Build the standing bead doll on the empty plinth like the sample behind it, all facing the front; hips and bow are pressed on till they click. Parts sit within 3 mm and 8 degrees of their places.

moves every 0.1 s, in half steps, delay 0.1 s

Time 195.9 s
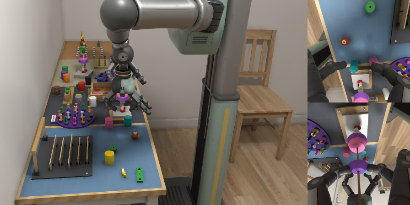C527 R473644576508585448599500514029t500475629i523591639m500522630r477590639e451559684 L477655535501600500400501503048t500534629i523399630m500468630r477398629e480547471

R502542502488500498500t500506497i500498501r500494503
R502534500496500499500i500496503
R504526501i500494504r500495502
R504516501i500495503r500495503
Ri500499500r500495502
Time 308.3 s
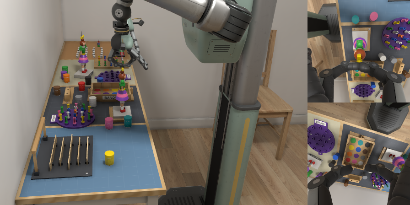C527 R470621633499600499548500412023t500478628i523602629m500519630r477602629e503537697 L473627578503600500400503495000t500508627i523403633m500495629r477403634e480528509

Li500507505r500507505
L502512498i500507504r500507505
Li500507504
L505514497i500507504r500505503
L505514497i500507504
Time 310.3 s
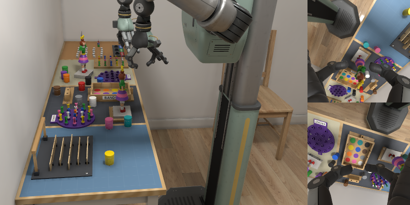C527 R470621633500600499548499412023t500478628i523602629m500519630r477602629e503537697 L496617552500600500423500437042t500531629i523398629m500471631r477398629e489516483

L512500489
hold
hold
hold
L493500507m500499500
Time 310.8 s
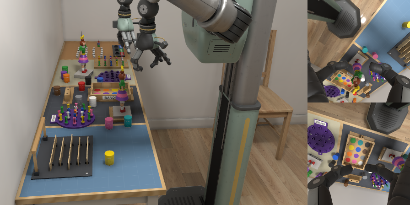C527 R470621633500600499548499412023t500478628i523602629m500519630r477602629e503537697 L498617550501600499427501432042t500531629i523398629m500471631r477398629e489517482

L483502520502502500500
L472504530
L462504539502502498500
L458506545502502498500
L457510547504502499500
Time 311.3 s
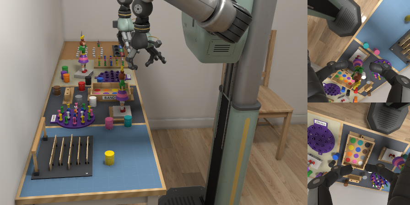C527 R470621633500600499548499412023t500478628i523602629m500519630r477602629e503537697 L489618559503600501425502433043t500531629i523398629m500470631r477398629e486519490

L457512549
L457514547502502500500e488510547
L460522545502502500500e487512549
L462528545
L467538538
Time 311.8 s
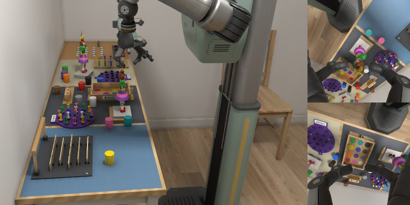C527 R470621633500600499548499412023t500478628i523602629m500519630r477602629e503536697 L478623571504600502424504435043t500531629i523398629m500470631r477398629e482523502

L474544529
L485548518502500500500
L495550509
L500540502
L500528498
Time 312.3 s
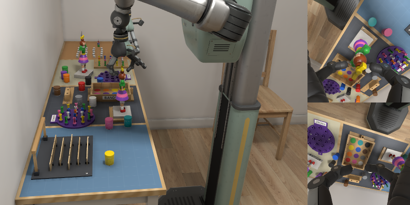C527 R470621633500600499548499412023t500478628i523602629m500519630r477602629e503536697 L473636578504600503424505435043t500531629i523398629m500470631r477398629e479532509

L502512498
hold
hold
hold
L502500498t500497500m500502500
L502500498500502500500t500494500m500505500
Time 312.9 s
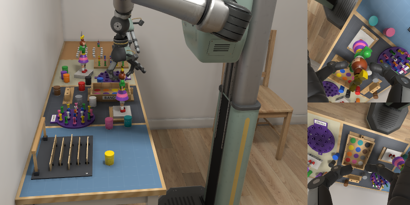C527 R470621633500600499548499412023t500478628i523602629m500519630r477602629e503536697 L473638578504600503424505435043t500531629i523398629m500470631r477398629e478533509

Lt500491500m500509500
L502498498500500500500t500490500m500511500
Lt500500499m500502499
Lt500499499i500504504m500504498r500504503
Lt500499498i500506505m500504497r500506505
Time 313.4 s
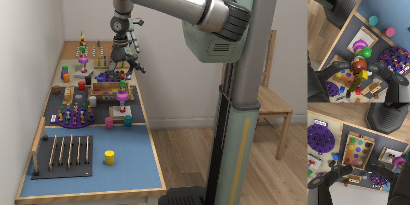C527 R470621633500600499548499412023t500478628i523602629m500519630r477602629e503536697 L473638578504600503424505435028t500524629i523398629m500478631r477398629e478533509

Lm500505498r500506505
Lt500496499i500506505m500505499r500506505
Li500506505r500506505
Li500507505r500507505
L502498498500506500500t500496499m500506498r500507505
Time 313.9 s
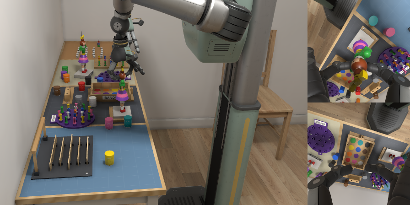C527 R470621633500600499548499412023t500478628i523602629m500519630r477602629e503536697 L473638578504600503424505435026t500523629i523406636m500480630r477406636e478533509

L502498498500514500500
L502498498500518500500i500505503r500504503
L502498498500518502500i500506503
Li500506503r500501500
Li500505502r500499499
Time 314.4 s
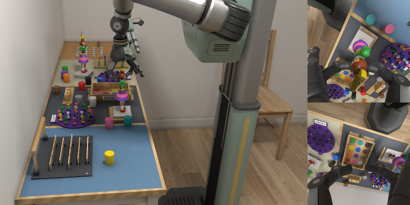C527 R470621633500600499548499412023t500478628i523602629m500519630r477602629e503536697 L473638578504600502416504446025t500523629i523416642m500480630r477413641e479532510

Li500505502
Li500505502
Lt500497499i500503501m500505498r500497498
L504500499502502500500t500499500i500499500m500502500r500499499
Lt500501500i500497499m500499500r500499500
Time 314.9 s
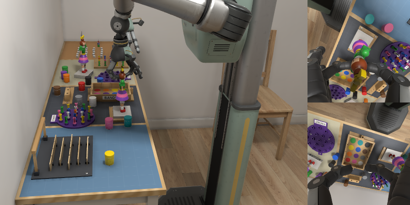C527 R470621633500600499548499412023t500478628i523602629m500519630r477602629e503536697 L473638578504600503416505446026t500523629i523421644m500480630r477416643e479532510

L502498498500500500500
Lt500501500
Lt500502500m500499500
Lt500504500i500496498m500497500r500496498
Lt500508501i500490494m500492500r500492495
